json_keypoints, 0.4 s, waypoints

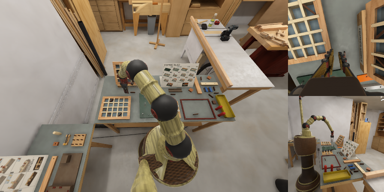R 669 240 956, 0 0 -100, 94 -34 0, 17. Base. Camera 46 181 1890, 48 -11 -87, -22 -98 0
{"arm": {"points": [669.0, 240.2, 1075.5, 651.4, 246.6, 955.5, 686.6, 234.1, 955.5]}, "base": [0.0, 0.0, 0.000]}

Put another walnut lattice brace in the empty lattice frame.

{"arm": {"points": [703.1, 201.3, 1053.7, 685.3, 205.7, 933.6, 721.7, 197.2, 933.7]}}
